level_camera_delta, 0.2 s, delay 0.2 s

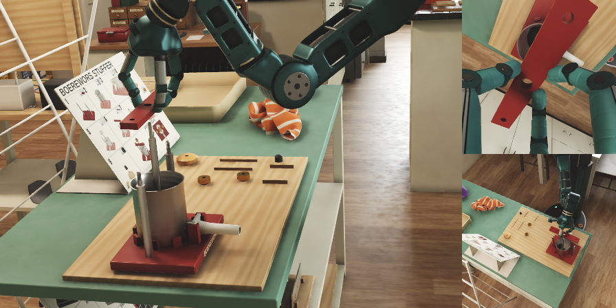R -165 325 1210, -11 99 2, 97 11 -22, 32, tips 0 -32 153, 17 10 150, -18 10 150. Base. Camera 629, -3 34 94, 100 8 0

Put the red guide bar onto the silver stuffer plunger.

R501510501500500500486t500532485i497484496m507482493 B500500500
